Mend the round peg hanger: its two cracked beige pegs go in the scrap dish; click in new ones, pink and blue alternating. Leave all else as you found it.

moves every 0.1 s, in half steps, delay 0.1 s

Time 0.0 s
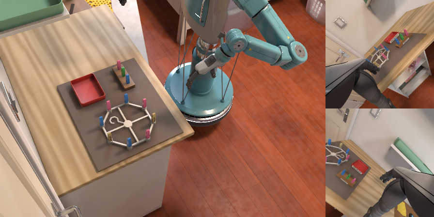C556 R487733537500600500410500456096t515488623i521606624m504606625e477692613 L556773466500600500590500543096t515512623i521394624m504394625e645752484

hold
B501503500
B503509501
B505518502
B508528502
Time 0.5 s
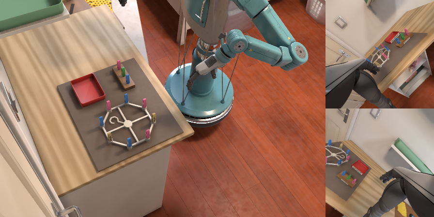C556 R487733534500600500410500456096t515488623i521606624m504606625e478692612 L556773464500600499590500543096t515512623i521394624m504394625e645752482

B511537502
B514545503
B516551504
B517556505
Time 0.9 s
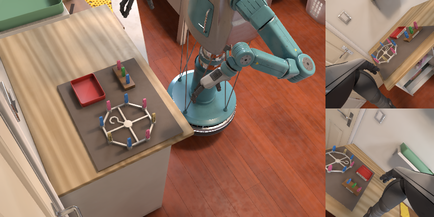C556 R491733512500600500411500455096t515488623i521606624m504606625e481692589 L561773443500600499590500544096t515512623i521394624m504394625e650752461

B518560505
B519563505
B519565505
B519565505
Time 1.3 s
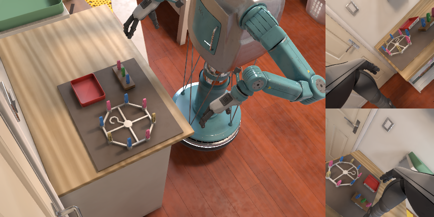C556 R497733482500600500411500454096t515488623i521606624m504606625e486692559 L568773414500600500589500546096t515512623i521394624m504394625e656752434

B519564504
B519562504
B517558504
B516553504
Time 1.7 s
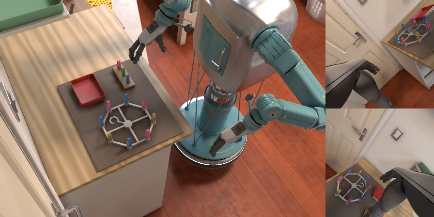C556 R504733453500600500412500453096t515488623i521606624m504606625e491692530 L575774385500600500588500547096t515512623i521394624m504394625e663752407

B514547504
B512540503
B509531503
B507523502
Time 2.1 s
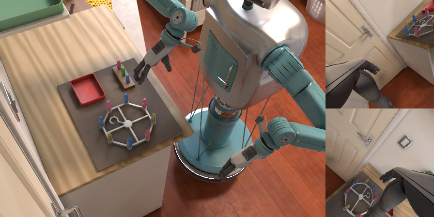C556 R508733433500600500412500452096t515488623i521606624m504606625e495692510 L580774366500600500588500548096t515512623i521394624m504394625e668752389

B504514501
hold
hold
B500500500
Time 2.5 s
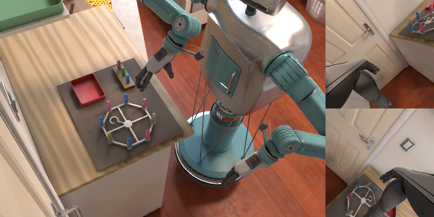C556 R509733430500600500412500452096t515488623i521606624m504606625e495692506 L581773363500600500588500548096t515512623i521394624m504394625e669752385

Lt507496501i500497499m500499500
Lt537473501i501491496m500491499
Lt558443487i503475486m500478495
Lt551417467i505469479m500461482
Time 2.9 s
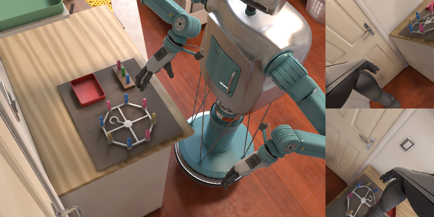C556 R509733430500600500412500452096t515488623i521606624m504606625e495692506 L581774363500600500588500548090t550490624i522386621m504384624e669752385

Lt512410453i505470475m500464479
Lt487436462m500480487
Li501496496m500492493
Lt488490495i499502502m500501500
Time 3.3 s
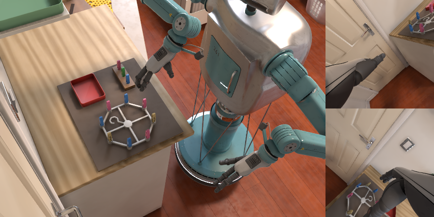C556 R509733430500600500412500452096t515488623i521606624m504606625e496692506 L581773363500600500588500548032t564402577i527359600m504350606e669752385

Lt494505505i493525519m500525515
Lt491520512i490558528m500572516
Lt482535511i492580521m501598481
Lt470544501i497565508m502578455
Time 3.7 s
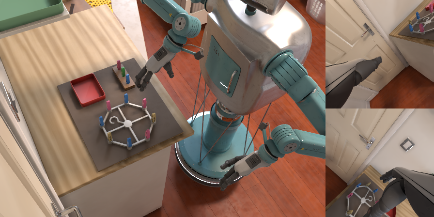C556 R509733430500600500412500452096t515488623i521606624m504606625e496692506 L581773363500600500588500548000t551417588i517410628m504420621e669752385

Lt473536495i500537498m502537454
Lt481525495i500511498m501508477
Lt492511496
Lt495503496i500503499m500500498
